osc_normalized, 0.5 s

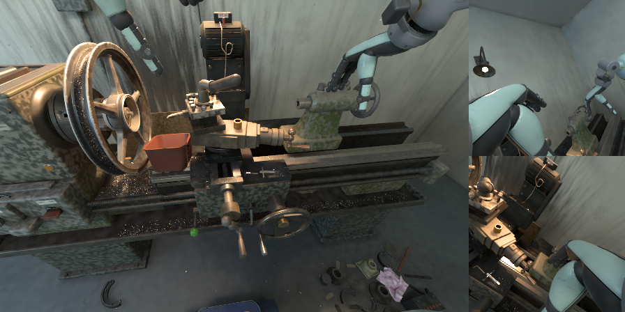R 499 -320 349, 0 0 -100, 100 0 0, 96, tips 15 -12 123, 21 106 124, 4 106 125, -13 107 122. L 428 29 488, 27 -60 -75, -62 49 -61, 96, tips 15 12 123, 21 -106 124, 4 -106 125, -13 -107 122. Camera 132 -11 517, 75 -10 -66, -13 -99 0

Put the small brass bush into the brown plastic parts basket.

[0.000, 0.000, 0.000, 0.000, 0.000, 0.000, -1.00, 0.000, 0.000, 0.000, 0.000, 0.000, 0.000, 0.000, 0.000, 0.000, 0.000, 0.000, 0.000, -0.047, -0.110, 0.006, 0.107, -0.084, -0.029, -1.00, 0.000, 0.000, 0.000, 0.000, 0.000, 0.000, 0.000, 0.000, 0.000, 0.000, 0.000, 0.000]
